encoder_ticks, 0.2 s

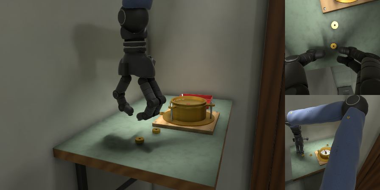R joints 123 1 -104 107 -68 28 -14, 587 206 81, 0 0 -100, -86 -51 0, 31, tips 0 -30 159, 15 24 160, -15 23 160. Torso joints 450. Base. Camera 41 374 279, 92 -31 -23, -33 -94 -3
3450,2065,864,3261,1276,2363,1890,31,0,-30,159,15,24,160,-15,23,160,450,0,0,2048

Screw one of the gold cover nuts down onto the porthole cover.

3422,2061,858,3266,1278,2333,1946,27,0,-26,159,15,23,160,-15,22,160,450,0,0,2048
